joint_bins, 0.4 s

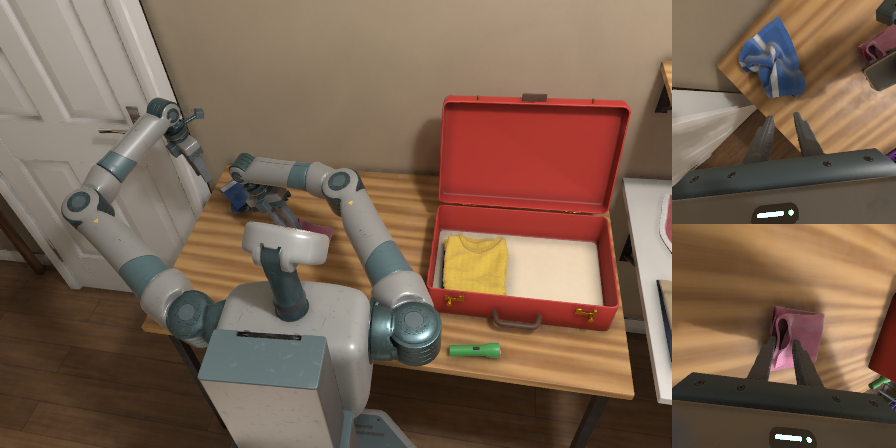R joints 96 -23 -101 52 100 -109 84, 560 158 801, -9 -44 -90, -18 -88 45, 32. L joints 110 58 -95 83 101 -93 -13, 658 446 942, 13 -11 -99, -63 -77 0, 36. Torso joints 523. Base. Camera -574 -287 2050, 67 18 -72, 15 -98 -11

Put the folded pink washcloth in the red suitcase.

133 151 147 164 127 150 145 69 128 128 128 128 128 128 128 72 129 128 128 128
